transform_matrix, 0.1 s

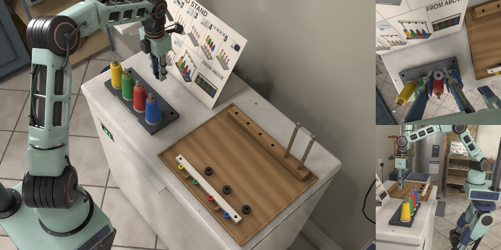R 555 205 175, 0 -1 -100, -9 -100 1, 27. Base. Camera -35 -553 1209, 40 42 -82, 72 -70 -1
matrix: 0.996 -0.094 0.004 0.555 -0.094 -0.996 -0.010 0.205 0.005 0.009 -1.000 0.175; gripper: 0.027
base: 0.000 0.000 0.000

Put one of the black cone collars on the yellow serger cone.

matrix: 0.996 -0.091 0.005 0.546 -0.091 -0.996 -0.006 0.256 0.006 0.006 -1.000 0.191; gripper: 0.017
